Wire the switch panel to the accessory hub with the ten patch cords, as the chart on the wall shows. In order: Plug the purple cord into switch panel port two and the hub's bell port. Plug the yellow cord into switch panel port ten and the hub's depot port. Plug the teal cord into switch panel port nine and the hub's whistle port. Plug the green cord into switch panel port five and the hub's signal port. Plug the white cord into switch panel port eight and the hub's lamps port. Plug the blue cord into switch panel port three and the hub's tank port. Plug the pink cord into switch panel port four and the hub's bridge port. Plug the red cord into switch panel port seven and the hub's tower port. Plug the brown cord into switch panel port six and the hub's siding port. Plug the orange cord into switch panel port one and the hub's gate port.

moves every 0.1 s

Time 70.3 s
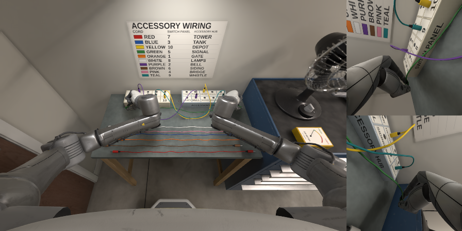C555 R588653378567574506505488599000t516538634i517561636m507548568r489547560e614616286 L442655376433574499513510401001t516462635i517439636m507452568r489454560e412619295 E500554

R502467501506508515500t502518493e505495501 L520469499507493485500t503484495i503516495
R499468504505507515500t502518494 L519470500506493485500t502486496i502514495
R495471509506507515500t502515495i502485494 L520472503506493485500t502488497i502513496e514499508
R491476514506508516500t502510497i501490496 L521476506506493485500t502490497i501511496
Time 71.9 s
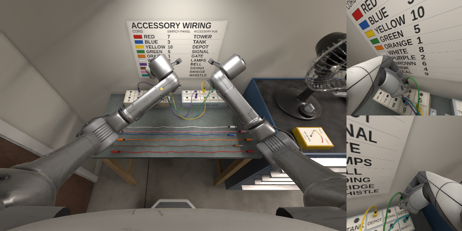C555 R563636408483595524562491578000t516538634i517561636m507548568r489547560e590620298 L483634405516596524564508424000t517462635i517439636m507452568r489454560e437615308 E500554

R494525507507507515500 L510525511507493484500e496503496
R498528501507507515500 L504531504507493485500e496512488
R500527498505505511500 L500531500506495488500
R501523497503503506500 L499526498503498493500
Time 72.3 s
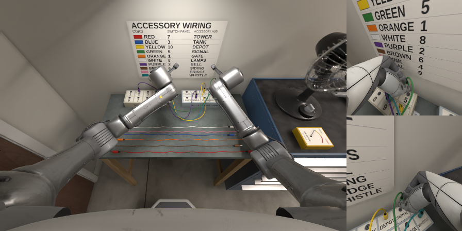C555 R561646410467588533570499572000t516538634i517561636m507548568r489547560e586626292 L487645409531589534572501430000t516462635i517439636m507452568r489454560e436619304 E500554

R500516498t503516495i503485495 L498519498502499497500
R500511499t503514495i502487495 L499513499501500499500t502486495i502513495
R499505499501500500500t502508497i501492497 L499507499t502491497i501509497
Rt502508498i501491497 Lr500500501
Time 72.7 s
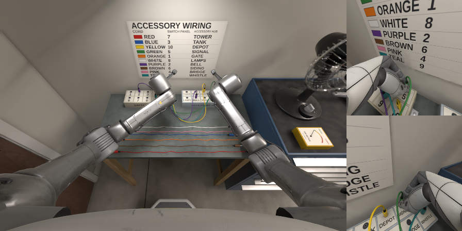C555 R561653411465587536571500571000t517538634i517561636m507548568r489547560e585628290 L487652410535587536572500431000t516462635i517439636m507452568r489454560e437621301 E500554

Rt502509498m500500501r500499501 Lt501490497i502510497
Rt502509498 Lt501490497
R500499499
hold
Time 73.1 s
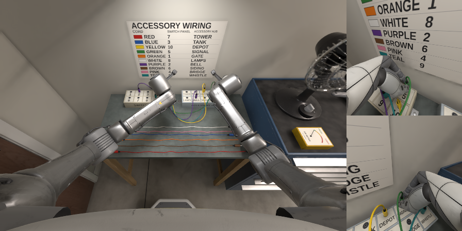C555 R561653411465586536571500571001t516538634i517561636m507548568r489546561e585628290 L487652409535586536572500431001t516462635i518439636m507452568r489454561e437621302 E500554

L499500499
R500500499 L499501499
R499503499 L499504499
R499505499t501508498i502489497 L499506499
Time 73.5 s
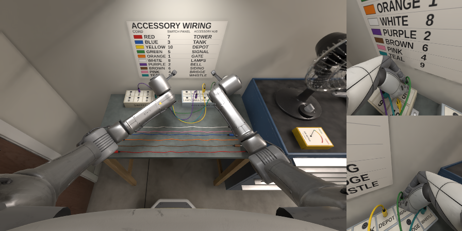C555 R562654411465586536571500571001t516538634i517561636m507548568r489546561e585628290 L487654410535587536573500431001t516462635i518439636m507452568r489454561e437621301 E500554

R499506499 L499507499
R500505499 L499505499
hold
Rt501511497i501488496 Lt501488497i501512496
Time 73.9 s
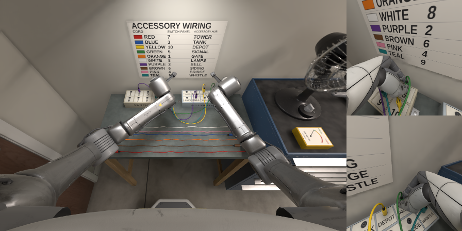C555 R562656411465586536571499571001t516537635i518560636m507548568r489546561e585628290 L487656410535586536572500431001t516462635i518439636m507452568r489454561e437622301 E500554

R499501499t502513496i502486495 Lt502487496i502514495
Rt501515495i502484494 Lt501485495i502516494
R499502499t502523491i504476490 L500501499t502477491i504524490m500500501
R499503498t504533485i507467483 L500502498t504467485i507533483
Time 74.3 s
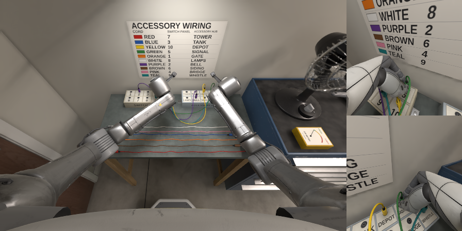C555 R562656411465586536571499571000t516538634i517560636m507548568r489546561e584628290 L487656410535586536572500431000t517461634i518439636m507452568r489454561e437622301 E500554

R498505498t504534484i507465481 L500504498t504466484i506535482
R498507498t504534484 L500507499t504466484m500500499
R499509498t504533484m500500499r500501499 L500509499t504466484
R499510498t504534484 L500509499t504466484r500500499
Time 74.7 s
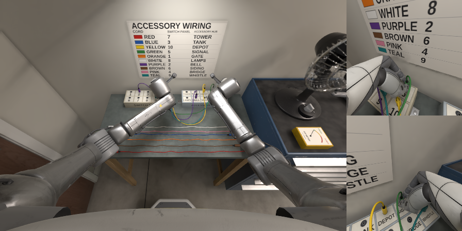C555 R561657411465586536571499571000t517539634i518560636m507548568r489546561e584629290 L487657410535586537572500431000t517460634i518439636m507452568r489454561e437622301 E500554

R499512498t504533484 L500512498t504466484i506535481
R499514499t504533484 L500514499t504466484
R499514499t504533485 L500514500t504466484
Rt504533485 Lt504466484
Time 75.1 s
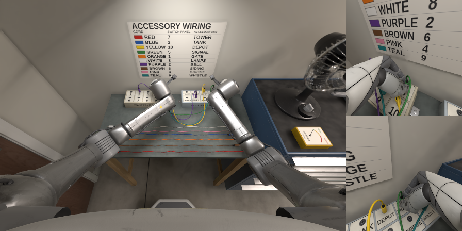C554 R562659412465586537571498571000t517539634i518560636m507548568r489547560e584629290 L487659411535586537572501431000t517460634i518439636m507452568r489454560e438623301 E500554

R498511499t504533485 Lt504467484
Rt504533485 L500510499t504467484
Rt504533485 Lt504467484
R499507499t503530487i506468484m500500501r500499501 L500507499t503470487i505532484m500500501r500500501
R500502499t502517494i503482492m500501504r500498505 L500502499t501483494i502518492m500502504r500502505
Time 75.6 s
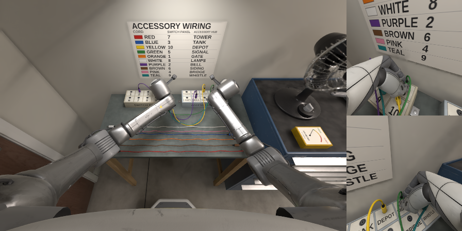C554 R561659412465586537571499571000t517539634i518560636m507548568r489547560e584629291 L487659411535586537572501431000t517460634i518439636m507452568r489454560e438623302 E500554

R500499499t500502499i500499498m500499509r500496508 L499499499t500499499i500502498m500500506r500502508e497498502
Rt499497500i499505499m499498510r500498507 Lt499504500i499496499m500501507r500500508
R500498498t500497500i499506499m499499507r500499508 L499497498t499504500i499495500r500501508
R501494497t500497500i499505500m500499504r500500507 L498492496t499503500m500500502r500501506
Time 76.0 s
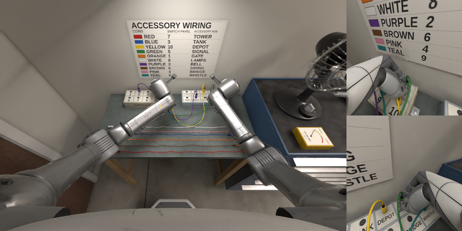C555 R561658410465586536571500571003t516536634i517564635m507547578r489543569e584629289 L487658409535587536572500431003t516464634i517436635m507453576r489455569e437622300 E500554

R503487495m500500502r500500506e506496502 L495484494i500498500m500500502r500501503
R505480493t500500501i500500501e509495502 L492475492m500500502r500501500
R505475491499499499500t500501500r500500499e510495503 L489468489499501502500t500499500m500500502r500500499
R506471490497498495500i500499500r500500497 L486465486498502505500m499500502r500500499
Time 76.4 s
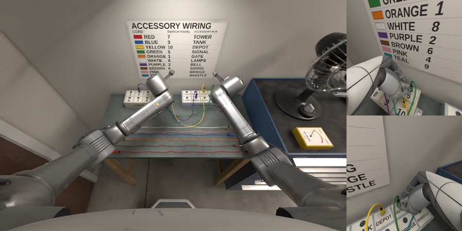C555 R563651408465587535571499571005t516535635i517566636m507547580r489543574e587628288 L484649406534587536572500431006t516465634i517434635m507453578r489457572e433622300 E500554

R506469489496496491500 L481466484496504509500m499500502
R505469487494494487500 L476469481494505513500e479487509
R505473482493493484500 L472477479493506516500i500501500m500500501
R505478477492493483500 L469486476492507517500
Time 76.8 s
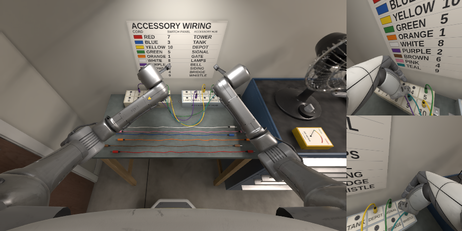C555 R567639402479594527564492576004t516536634i517566635m507547580r489543572e593624291 L474637398520594528567507426005t516464634i517434635m506453580r489456572e424619302 E500554

R505486472492493483500 L468493474492507517500
R506492470492493483500 L467498474492507516500
R506498469492493484500e516495496 L467501474492507516500
R506501468492493484500e516495495 L466502473492507517500e472491495
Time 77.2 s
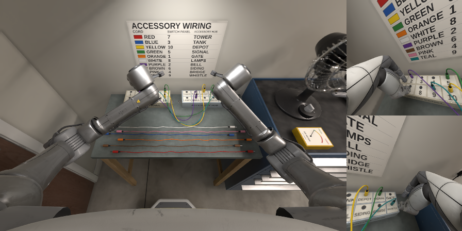C555 R570636391499599517555486582004t516536634i517566635m507547580r489543572e600622290 L461635388502598517557513419005t516464634i517435635m507453580r489456572e412617299 E500554

R507503468492494483500e514497494 L467503473492507517500e472491495
R507504468492494483500e513497494 L467504474492507517500e473491493
R506504468492493484500 L466504474492507517500
R507503468492493484500 L466503473492506517500
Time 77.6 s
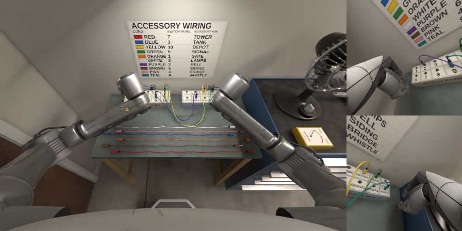C555 R574637377522597508543483589004t516536634i517566635m507547580r489543572e607621286 L446637376479597508545517412005t516464634i517435635m507453580r489456572e400613295 E500554

R507506468491493483500 L467504473492506517500
R507508468491494483500 L467504473492506517500
R505513471492494483500 L467506473492507517500e474487489
R504520475492493483500 L467509473492507517500e474487488
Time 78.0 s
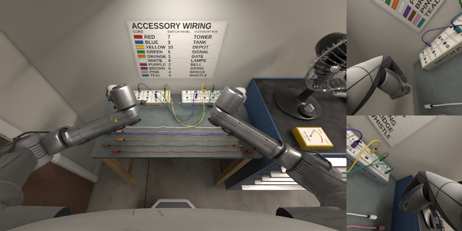C555 R579640362548588501528484595004t516536634i517566635m507547580r489543572e612621282 L429638363453588500530516406005t516464634i517435635m507453580r489456572e388609289 E500554

R503526481492493484500 L471516477492506516500e481492488
R502531488492494484500 L478527481492506516500e489497491
R500533494492494484500 L487536487492506516500
R499534497493493484500e493501507 L495541494493507516500
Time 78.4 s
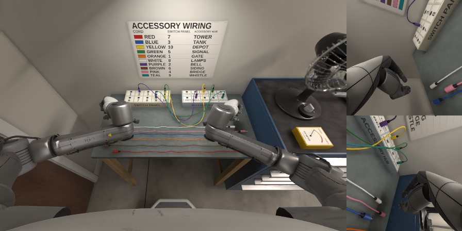C555 R580653357568573497515490598004t516536634i517566635m507547580r489543572e612621281 L419649355433574496517510402005t516464634i517435635m507453580r489456572e383607285 E500554

R498531499493493484500e492500508 L500539498493507516500
R499526499493494485500e490501509 L502534498493507516500
R499519499494494487500 L502525498494506514500
R499512498495495490500 L502515499495504511500
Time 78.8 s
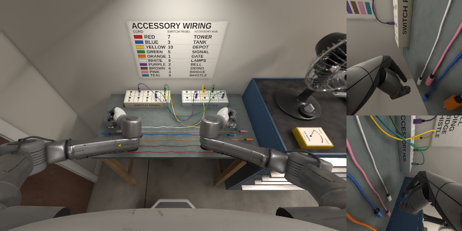C555 R581664357583555498504497600004t516536634i517566635m507547580r489543572e609622283 L418663354417555496506502400005t516464634i517435635m507453580r489456572e389611287 E500554

R499506498497497493500 L501508499497503506500
L501503499499502502500
hold
hold
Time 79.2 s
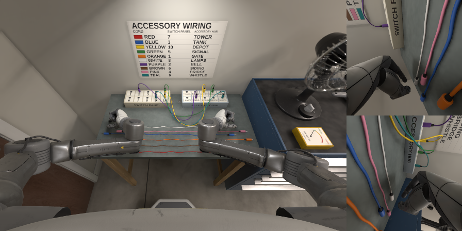C555 R580665356587549499501500600004t516536634i517566635m507547580r489543572e607622284 L418665354413550497503500400005t516464634i517435635m507453580r489456572e391612289 E500554

hold
R500504499 L500504499
R501509499 L501509498
R501512499500499500500 L501511498
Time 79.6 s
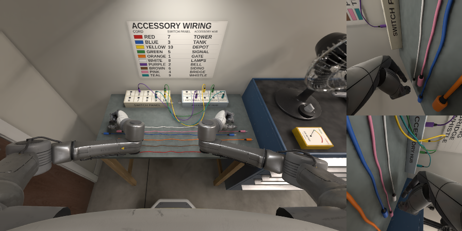C555 R581668357587550499501500600004t516536634i517566635m507547580r489543572e607623284 L419668354414550497503500400005t516464634i517435635m507453580r489456572e392613288 E500554

R500513499 L500512499
R500513499500499500500 L501512499
R500511499 L501511499
R501507499 L500507499
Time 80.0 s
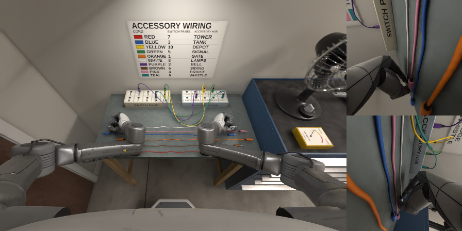C555 R581673357587549500500500600004t516536634i517566635m507547580r489543572e606624283 L419673354413550497503500400005t516464634i517435635m507453580r489456572e394615287 E500554

R500504499500499501500 L500504499
hold
L500501499
Lt500501500
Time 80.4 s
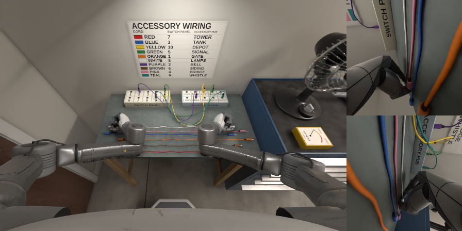C555 R581674357587550501499500600004t516536634i517566635m507547580r489543572e606624283 L419673355413550497503500400004t516464634i517434635m507453580r489456572e394615288 E500554

hold
Ri500499500 Lt500499500
Rt501504500i501496500 Lt501496500i501504500
hold
